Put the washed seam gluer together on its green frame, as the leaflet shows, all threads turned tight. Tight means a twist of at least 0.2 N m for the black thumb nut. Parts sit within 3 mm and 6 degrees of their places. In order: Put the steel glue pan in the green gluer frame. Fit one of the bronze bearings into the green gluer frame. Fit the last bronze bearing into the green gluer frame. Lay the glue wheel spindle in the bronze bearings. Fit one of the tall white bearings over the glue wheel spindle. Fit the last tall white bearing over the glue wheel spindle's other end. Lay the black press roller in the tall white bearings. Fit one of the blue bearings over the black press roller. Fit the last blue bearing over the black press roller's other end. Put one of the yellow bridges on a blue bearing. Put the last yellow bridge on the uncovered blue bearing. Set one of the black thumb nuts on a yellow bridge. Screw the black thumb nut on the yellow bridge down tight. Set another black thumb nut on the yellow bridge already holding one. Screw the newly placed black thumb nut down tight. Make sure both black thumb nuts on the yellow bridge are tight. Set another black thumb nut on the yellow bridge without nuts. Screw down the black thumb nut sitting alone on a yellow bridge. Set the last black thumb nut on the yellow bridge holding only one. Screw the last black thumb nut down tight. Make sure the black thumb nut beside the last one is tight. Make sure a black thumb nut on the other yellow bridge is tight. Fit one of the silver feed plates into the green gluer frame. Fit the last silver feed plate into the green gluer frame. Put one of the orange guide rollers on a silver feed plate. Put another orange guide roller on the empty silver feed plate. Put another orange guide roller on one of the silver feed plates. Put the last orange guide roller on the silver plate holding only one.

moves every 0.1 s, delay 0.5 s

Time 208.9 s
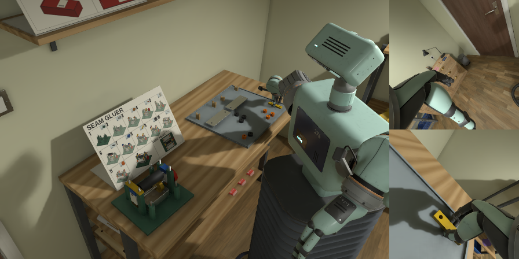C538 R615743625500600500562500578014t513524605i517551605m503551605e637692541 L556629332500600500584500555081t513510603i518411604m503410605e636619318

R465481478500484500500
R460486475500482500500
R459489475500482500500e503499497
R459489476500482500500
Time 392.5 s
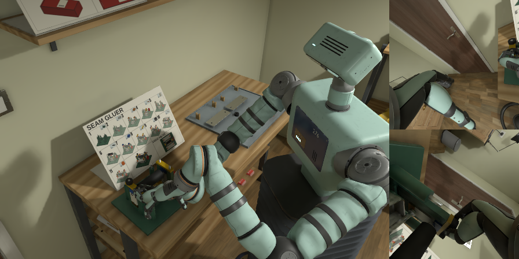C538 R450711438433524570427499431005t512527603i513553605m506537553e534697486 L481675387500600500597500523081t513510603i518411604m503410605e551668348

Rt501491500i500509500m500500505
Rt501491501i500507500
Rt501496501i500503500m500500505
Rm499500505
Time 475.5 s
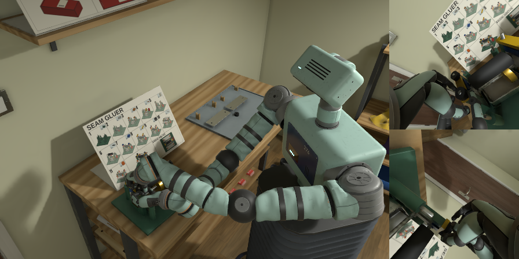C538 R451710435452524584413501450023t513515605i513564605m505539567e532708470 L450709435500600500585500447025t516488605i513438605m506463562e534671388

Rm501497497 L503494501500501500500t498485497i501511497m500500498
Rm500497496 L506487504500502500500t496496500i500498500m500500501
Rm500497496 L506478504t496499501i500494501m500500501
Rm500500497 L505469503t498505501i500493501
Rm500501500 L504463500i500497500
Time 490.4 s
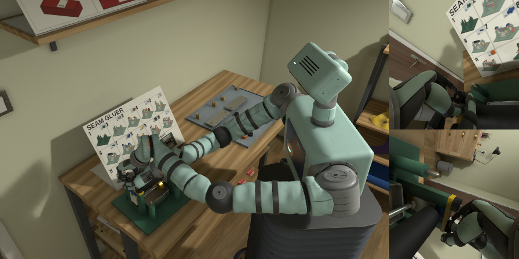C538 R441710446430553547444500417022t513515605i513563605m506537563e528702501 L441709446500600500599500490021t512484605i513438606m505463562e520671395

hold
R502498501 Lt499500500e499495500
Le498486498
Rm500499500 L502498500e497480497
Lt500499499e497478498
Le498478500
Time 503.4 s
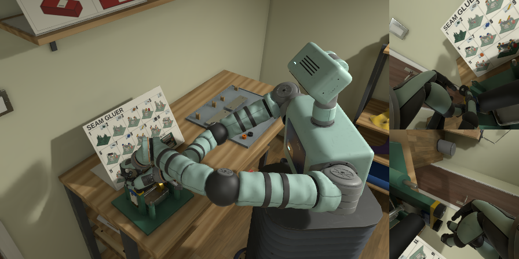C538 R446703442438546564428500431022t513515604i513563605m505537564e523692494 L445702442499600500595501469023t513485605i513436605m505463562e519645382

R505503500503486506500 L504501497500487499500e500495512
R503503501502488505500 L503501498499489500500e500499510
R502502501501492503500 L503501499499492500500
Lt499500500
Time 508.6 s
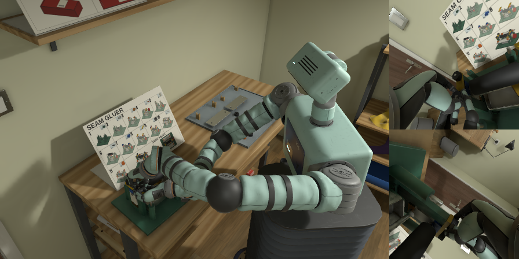C538 R450711438433525570428500430006t512526603i513553605m506537553e528700490 L451709438500600500595500469009t518475604i513446605m506463553e520645374

R505497491500505500500e502490483 L500498495501505500500
Re501496490
hold
hold
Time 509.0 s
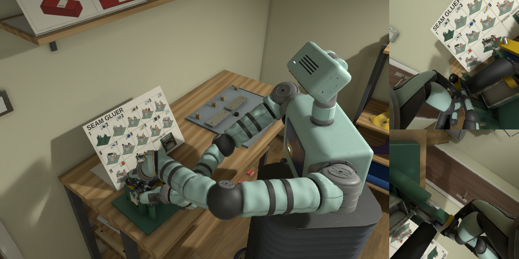C538 R450711439449525582415499447005t511527603i513552604m506537553e529694478 L451709438500600499586500449008t516475604i513447605m506462553e520648372

R502498497 L502498497
hold
L501499496500500500500t498465481
hold
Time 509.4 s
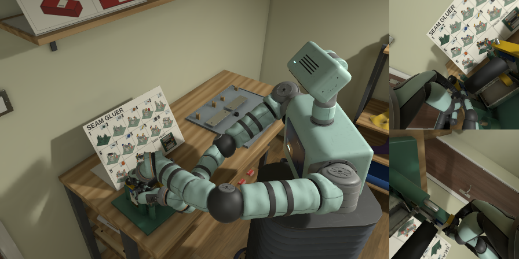C538 R450711439452525584413499451004t511528603i513551604m506537553e529693475 L451709438500600500584500445008t516475604i513447605m506462553e520650371

Rt505530484i506469482m500501500 Li505531481
hold
Rt504524489i505474487 Lt501471487i504525487
Rt501510497i501489496 Lt500488496i501510496
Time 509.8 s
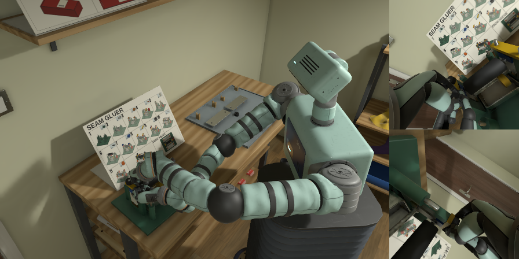C538 R450711439452525584413499451001t512529602i514550604m506537553e529693476 L452709439500600500583500445006t513474604i514449604m506462553e520650371

Rt500499500i501500500m500499500 Lt500501500i500499500
Ri500501500 Lt500501500i500499500
Rt500500499 Lt499501500i500499500
Rt500501499i500500499 Lt498502500i500499500
Rt500497500i500503500m500500501 L500499496t498506500i500497500m500500501
R501498498t501492501i500508500m500500502 Lt498510500i499491500m500501504
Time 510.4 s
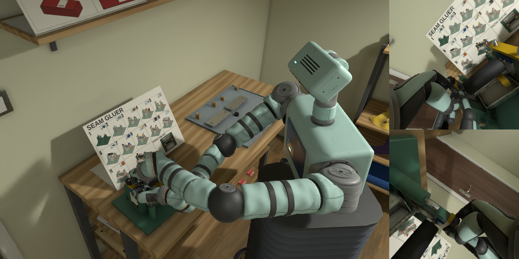C538 R450711439452525584413499451003t512529602i513551604m506538553e529693476 L452709439500600501583500445006t512474604i514449604m506462553e520650371

Rt501491502i500510501m500499507 Lt498510500i498490500m500502506
Rt502492501i500506500 Lt498508500m500501506
Rt501497501i500502500m500500506 Lt500501500i499499500m499500505
Rm500500504 Lt500498500i499502500
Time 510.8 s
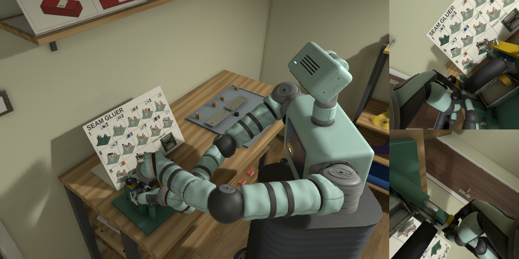C538 R450711438452525584413499451009t512524603i513554605m506537553e529693476 L451709438500600501583500445011t514477604i515445605m506462553e520650371

Rt500501500 Lm500500502
hold
Lt500499500m500500501
hold
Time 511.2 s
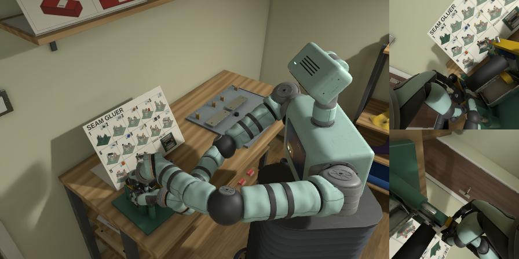C538 R450711437452525584413500451022t513515604i513563605m506536558e529693475 L451709437500600500584500445025t512487604i513435605m506464558e520650371

hold
R502498502 L502498502
R502498503
L501498502
hold
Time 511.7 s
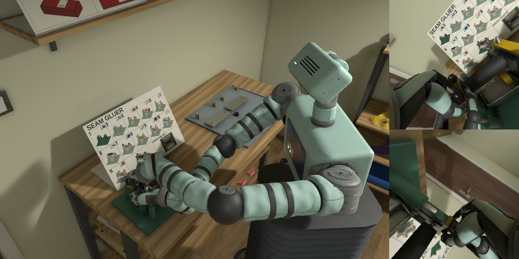C538 R450711438452525584413500451022t513515604i513563605m506536562e529693475 L451709437500600500584500445022t512485604i512437605m505464562e520650371

Rm499500500
hold
R502498499t500501500i500499500 Lt500498500i500502500
R504498495t500506500i500495500m500500499 L502499501t501494499i501506499m500500499
R505498494500497500500t500501500i500499500m501500500e497495500 L502499500499496500500t500499500i500501500m500500501
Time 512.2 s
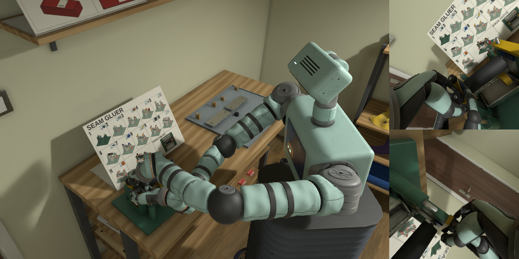C538 R450711438452525584413500451022t513515604i513563605m506536562e529693476 L451709438500600500584500445022t513485604i512437605m505464562e520650372

R505498498500490500500e491500520 L501498499500489500500i500499500
R504498503500484500500m500500501 L500497500500484501500m500500501
R503498504500481500500 L501498501499481501500
R503498504500481500500t500499500 L501498501500481500500t500501500
R503499504500481500500 L501498501500481500500
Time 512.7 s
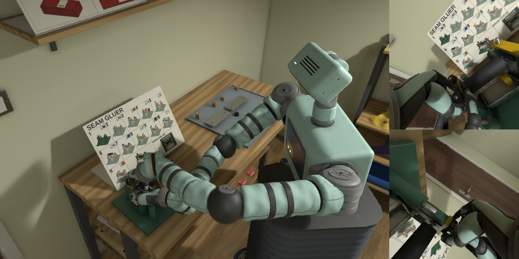C538 R451711437452525584413500450018t513518604i513561605m505536562e528692476 L451709438500600500584500446018t513482604i513440605m505464562e520649372

R503499503500481500500 L501498500500481500500
R503498503500481500500 L502499500500481500500
R502498503500481500500 L502498500500481500500
R502498503500481500500 L501498501500481500500
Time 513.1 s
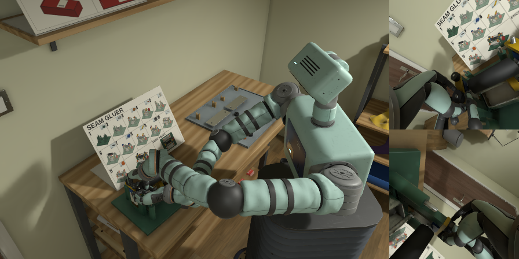C538 R451710436433524570428500431020t513517604i513562605m505536562e524695492 L451709437500600500595500469020t513483604i513438605m505464563e520645375

R502498503500484500500 L501498501500484500500
R501498502500491500500 L502498500499492501500
hold
L501499498500500500500
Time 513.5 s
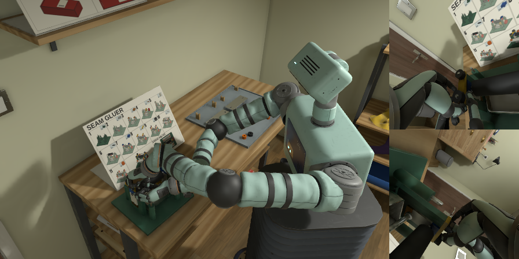C538 R452710437417524551448500415020t513516604i513562605m505536562e522693504 L451709437500600500600500494021t513484604i513438605m505464563e519643380

Rt500504500i500497500 Lt500496500i500503500
Rt500505500i500496500 Lt500495500i500504500
Lt500495500
Rt500504500i500496500 Lt500496500i500504500
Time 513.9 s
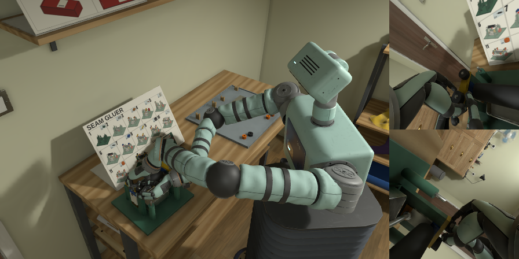C538 R452711437408524531468500405020t513516604i513562605m505536562e521688515 L451709438500600499599500516021t513484604i513438605m505464563e519642385

Rt500504500i500496500 Lt500496500i500504500
Ri500501500 Lt500496500i500504500
Ri500497500 Lt501490498i501509498m500500499
Rt501517495i502482495m500500498 Lt502476491i503523491m500500497
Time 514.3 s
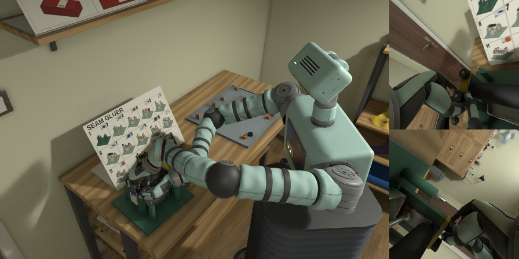C538 R452710437408524531468500405015t513520604i513559605m505536562e521688515 L451709437500600500599500516016t513480604i513440605m505464563e519642385

Rt503530487i505470487m500500497 Lt504465482i506534482
Rt504536481i506465481 L501498500t504465482i507534482m500500497
R501498500500502500500m500500497 L501498500500502500500t504464481i507535481m500500497
R501498499500507500500t505536481i507465481 L501498500500507500500
R501499498500512500500m500500497 L501498500500511500500m500500497e500502493
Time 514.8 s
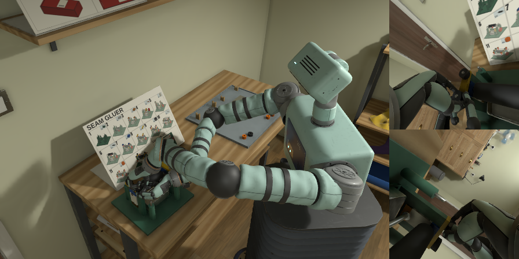C538 R452710437408524531468500405011t513523604i513558605m505536562e521688515 L451709437500600500599500516011t513477605i513444605m505464562e519642385

R501499498500513500500 L501498500500513500500
R500499498500513500500 L501498501500513500500
R499499499500513500500m500500497 L501498501500513500500t500465481m500500498
R498499499500513500500 L501498502501513500500
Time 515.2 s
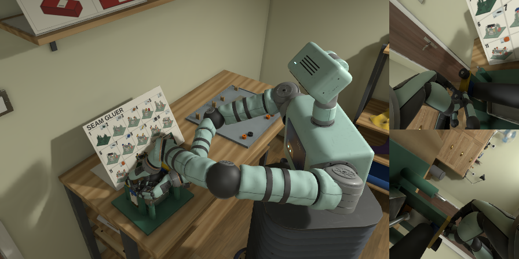C538 R452710437410524535464500407009t513525604i513556605m505536558e521689513 L451709437500600500599500511009t514475604i513445605m505464558e519642384

R498499500500514500500 L501498501500513500500
R498499500500514501500 L501498500500513500500t499466483i507534482m500499498
R498499501500514501500i506467482m500501499 L501498500500513500500t497473488i505528487
R498499502500512500500t506538480i506468483 L501498500500511500500t496477491i505525490
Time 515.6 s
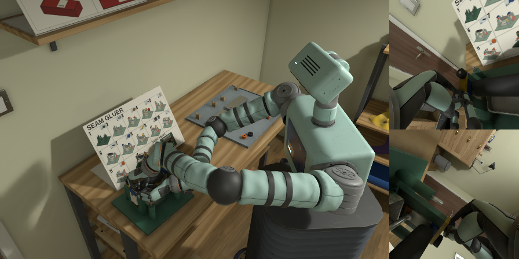C538 R452710436418525551447500415009t513524604i513555605m505536556e523694503 L451709437500600499600500492008t517475604i513444605m505464555e519643380

Lt497475489i505527488m500499499
R498499505500503500500t506534483i505473487 Lt498472487i506531485
Rt505530486i504478490 Lt498468484i506534482
Rt504525490i503482493m500500501 Lt499465482i507536480
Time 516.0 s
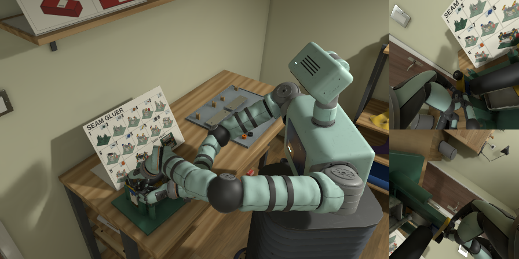C538 R452710436429525566432499427009t512523604i513553604m505537554e525696492 L451709437500600499596500472009t516475604i512444605m505463553e520645375

Rt503520493i502486495m500500502
Rt502515496i501491498 Li507536479
Rt502509498i501495500m500500503 L500498503
Rt502507499i501497500m500500503
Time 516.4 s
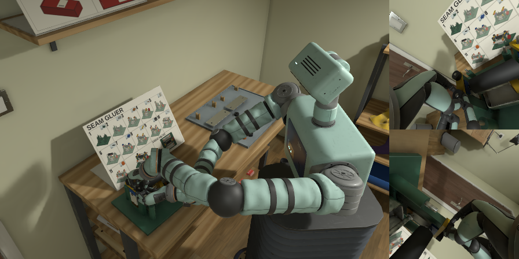C538 R452710435433525570427500431008t513525604i513553604m505537553e526696489 L451709437500600500595500468009t515475604i513444605m505462552e520646375

Rt502507498m500500503 L501499503500501500500
Ri500495499
Rt501509497i500493498m500500502
R501499502t501510498i501492498
hold
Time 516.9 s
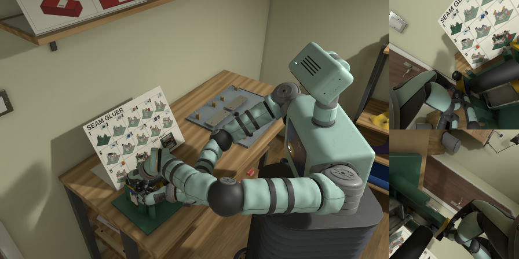C538 R452710435433525570427500431010t513524604i513555605m505537556e526696489 L451709437500600500595500469009t515475604i513445605m505462552e520646375

Rt502511497i502490497 L501498503
Lt498465481
R501499502
Rt501507498i500494499m500500499
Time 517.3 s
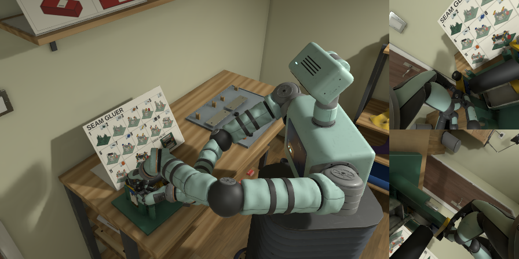C538 R452710435434525571427500432010t513524604i513556605m505537558e526696489 L451709437500600500595500468009t515475604i513445605m505462552e520646375

hold
hold
R500498502t502506499m500500501
R501498502
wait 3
R500499502t501504499i501496499 Lt498475490i504525489
R498499504t500501500i500499500 Lt499494499i501506499
R497499505t500499500i500501500 Lt500501500i499500500
R497499505t500499500i500501500 Lt500501500i499499500
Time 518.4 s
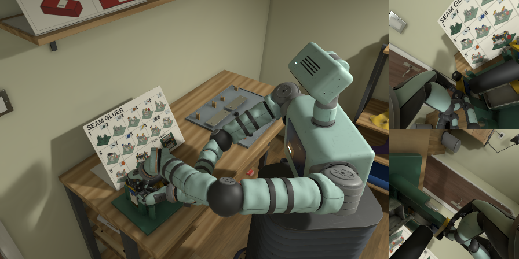C538 R453710435434525571427500431009t513525604i513556605m505537559e526696489 L451709437500600500595500468010t514475604i513445605m505462552e520646375

Rt500499500i500502500 Lt500501499i500499499
Rt500499500i500502500 Lt500502499i500498499
Rt500494500i500506500m500500501 Lt499507500i499494500m500501502
Rt500493500i500504500 Lt499507500m500502506
Rt500495500i500502500m500500502 Lt499505501i500497501m500501507
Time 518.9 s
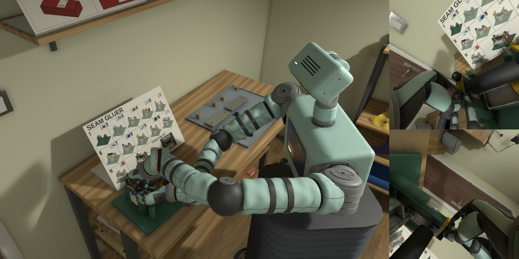C538 R452710436434525571427500432012t513522605i513558605m505537559e526696489 L451709437500600500595500468013t515478605i513443605m505462552e520646375

Rm500500502 Lt499501500m500501506
R501498501500498500500 L501499500500498500500m500500504
R502498501500492500500 L501499501500492500500m500500503
R503498502500486500500m500500501 L502498501500486500500t500499500
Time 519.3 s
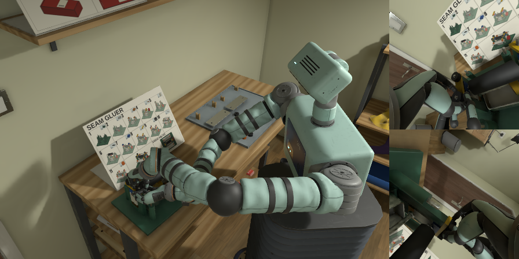C538 R451711437434525571427500432018t513519605i513562606m505537560e526696489 L451709438500600500595500468019t514482604i513439605m505462553e520646375

R503498504500484500500 L502498502500484500500
R502499504500484500500 L501498502500484500500
R502499503500484500500 L501498500499485500500
R502498502500484500500e494487527 L501498500499485501500
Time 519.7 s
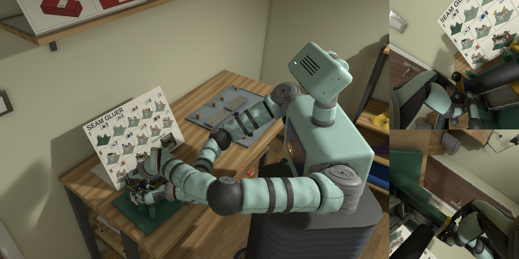C538 R451711436430525567431500428021t513516605i513563605m505537562e525696492 L451709437500600500596500473022t513485604i513437605m505464561e519646376

R502498502500485500500 L502498500500484501500
R502498502500487500500 L502499500500486500500
R501498501500492500500 L501498500500493500500
L501498499500498500500
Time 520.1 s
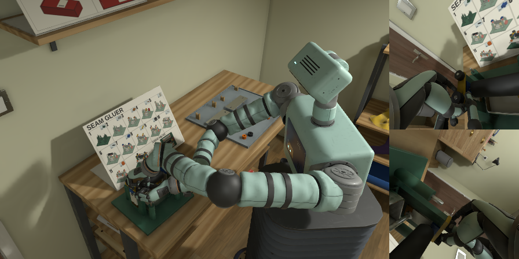C538 R452711437416524548451500413021t513516605i513563605m505537562e523694506 L451709438500600500600500497021t513484604i513437605m505464562e519644381

R501499500
Rt500505500i500496500 Lt500497500i500504500
Rt500506500i500495500 Lt500495500i500505500
R501498500i500494500 Li500506500
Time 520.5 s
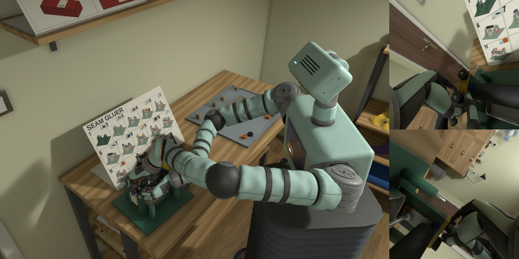C538 R452710437408524532467500406022t513516605i513563605m505537562e522690514 L451709438500600500599500515021t513484604i513437605m505464562e519643385

Rt500505500i500494500 Lt500496500i500506500
Rt500505500i500499500 Lt500496500i500506500
Lt500496500i500501500
Rt500509497i501487496m500500499 Lt500499500i500505499
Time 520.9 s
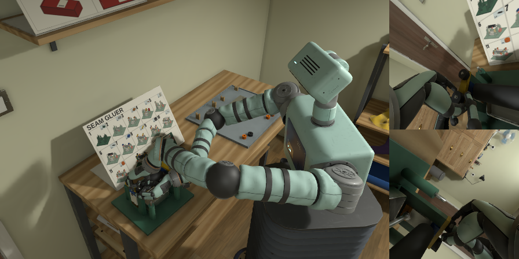C538 R452711437408524531468500405017t513519605i513560606m505537562e522689515 L451709438500600500599500516018t513482604i513440606m505464562e519643385

Rt502523491i504473490m500500497 Lt501484495i503520493m500500499
Rt504535482i507463480 Lt503471488i506532485m500500497
Rt505536481i508463479m500500497 Lt505464481i508538478
R502498500500502500500m500500497 L502498500500501500500i507536479m500500497
R502498499500507500500 L502498499500506500500t506464482i508537479m500500497
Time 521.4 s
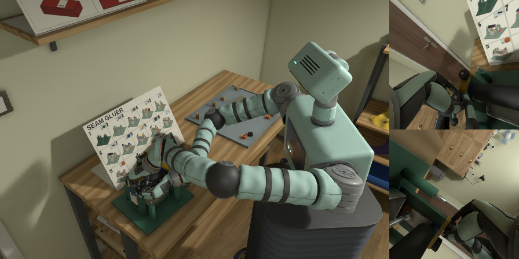C538 R452711437408525531468500405011t513523605i513558606m505537562e522689515 L451709438500600500599500516012t513478605i513443606m505464562e519643385

R501498499500511500500m500500497 L502498499500511500500
R501498498500513501500 L502498499500512500500t505468484i507534481m500500497
R501498498500514501500e502507476 L502498499500513500500t504465482i508536479
R502498497500513500500m500500498 L502498500500513500500t503468485i507533483m500500498
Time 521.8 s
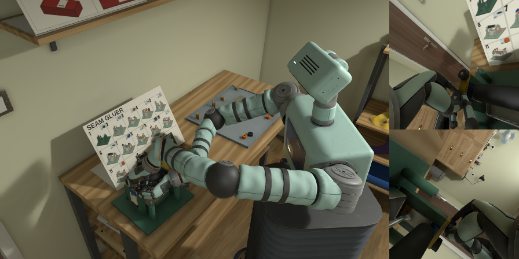C538 R452711437408525532467500406009t513525604i513556605m506537558e522690514 L451709438500600500599500515009t512476604i513446605m505464559e519643385

R502498497500513500500 L502498500500512500500t501469485i506532483m500500498
R502498497500514500500 L502498500500512500500i507532483
R502498497500514500500m500501498 L502498500500513500500t500468485i507533482m500499498
R502498497500514500500 L502498500500513500500t500466483i507534480e500504495
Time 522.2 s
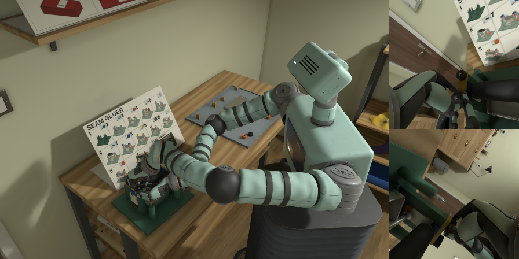C538 R451711437415524547451500413008t513525604i513556605m506537556e523693506 L451709438500600500600500497009t515476604i513446605m506463555e519644380

R502498498500512500500 L502498500500511500500t500465482i508536479
R502498499500507500500 L502498500500506500500i508536478
hold
hold
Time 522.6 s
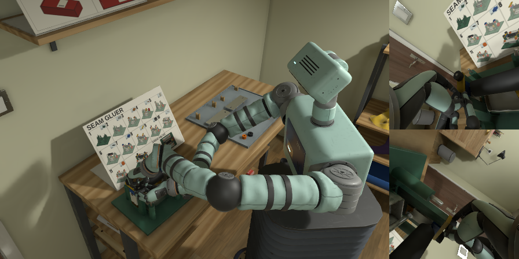C538 R451711437426525562436500424009t512524604i513555605m506537554e525696496 L451709438500600500597500478009t516476604i513446605m506463553e519646376

hold
R502498499501507500500 L502498501500505500500
R501498498501512500500 L502498501500509500500t497465482
R501498498500513500500 L502498500501511500500
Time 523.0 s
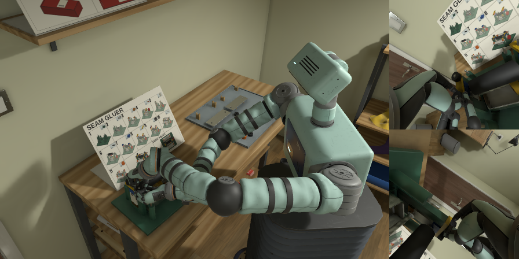C538 R451711437432525569429500430010t512524604i513555605m506538552e526696491 L450709438500600500595500468009t518476604i513447605m506462552e520646375

R502498497500512500500i508464480 L501498497500510500500
R502498495501512500500e503486472 L501498496500510500500
R502498494500512500500t505534483e501482473 L499498494500509501500i506530481
R502498495500508500500e502488481 L499498494500506501500
hold
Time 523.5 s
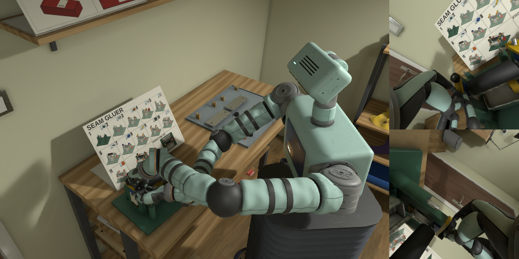C538 R451711437439525575422500437009t513525604i513555605m506538552e527696484 L451709439500600500591500459007t515475604i513449605m506462552e520648373

hold
Rt505533483i508463479
R501499497500500500500 L501499497500500500500
hold
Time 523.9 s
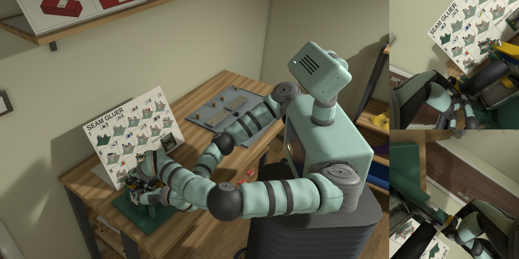C538 R451711438451525584414500450009t512525603i512556605m506538552e528692476 L451709439500600500584500446005t514475604i514451604m506462552e520650372

Li505527483
Rt505532484
Rt504528487i507468484 Lt503472486i504523486
Rt501512496i502485495 Lt501488496i502510495
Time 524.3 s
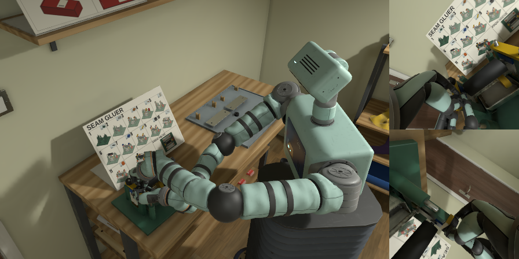C538 R451711438452525584413499450008t513526603i512555605m506538552e528692477 L452709440500600500583500445003t514474603i515453604m506462552e520650372

Rt500499500i500500501 Lt500501500i500499500
Ri500501500
Rt500501500i500501500 Lt499501500i499497501
Rt500501499i500501499 Lt499502500i499498500
Rt500499499i500503499 Lt499504500i499495500
Rt501496500i501505499m500499504 Lt498510500i498487501m500501505
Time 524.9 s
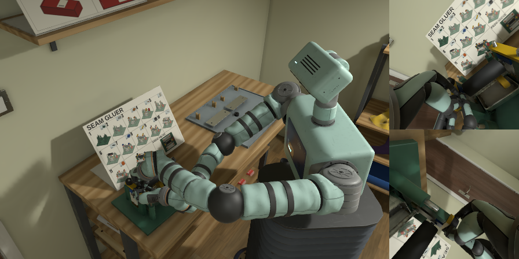C538 R451711438451525584413499450010t513525603i512556605m506538552e528692477 L452709440500600501583500445002t513473603i516455603m506462552e520651372

Rt501495501i501504500m500499505 Lt498511501i498485501m500501507
Rm500500505 Li498487501m500501507
Rt500498501m500500505 Lt500502500i499494500m500500505
Rm500500505 Lt501499500i499497500
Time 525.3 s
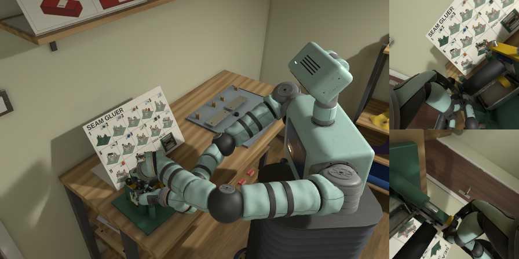C538 R451711438452525584413500450015t512521603i512559605m506538552e528692476 L452709439500600500583500445007t514476604i515450604m506462552e520651372

Lt501498500i500501500m500500502
Li500502500
Li500503500
hold
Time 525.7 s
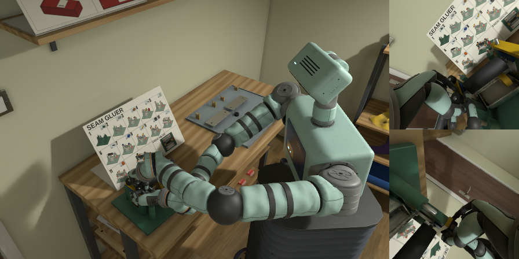C538 R451711437452525584413500450022t513516604i513563605m506537558e528692476 L451709438500600500584500445025t512487604i513435605m506464560e520650372

hold
hold
hold
L502498500
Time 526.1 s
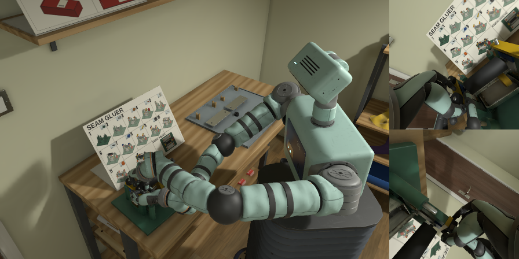C538 R451711437452525584413500450022t513516604i513563605m506537562e528692476 L451709439500600500583500445022t513485604i512437605m506464562e520650372

L502498499500499500500
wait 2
Ri500499500 Lt500499500
R502498499 Lt501496500i501504500
R503497497 Lt500499500i500501500
R503497498500494500500e494496510 L500498499500493500500
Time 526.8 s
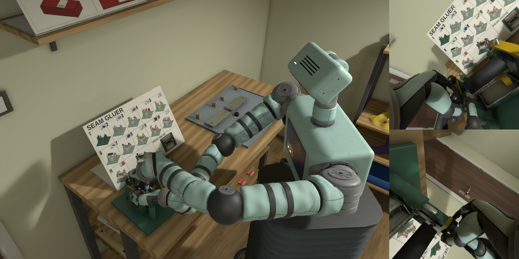C538 R451711437452525584413500450022t513516604i513563605m506537562e528692476 L451709438500600500584500446022t513485604i512437605m506464562e520650372

R503497501500486500500 L499498497500485500500
R504498504500482500500 L500499499499482500500t500501500i500499500
R504499505500481500500 L501498501499481500500
R503499504500481500500 L501498501500481501500
R503499503500481500500 L501498500500481501500
